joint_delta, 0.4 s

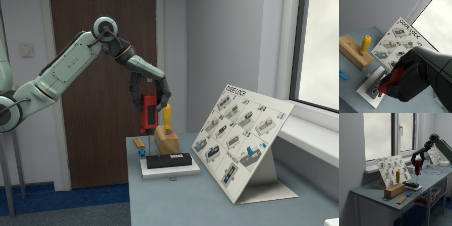R joints 14 2 132 5 -96 -4, 524 -75 230, 2 1 -100, 99 -14 1, 36, tips 20 27 149, 28 81 150, 5 83 150, -16 76 146. Torso joints 720. Base. Camera 193 -800 398, 47 85 -24, 87 -49 -1

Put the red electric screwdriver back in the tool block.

R545520485605476376484t513540485i498477492m500488496r500501500 B500500500
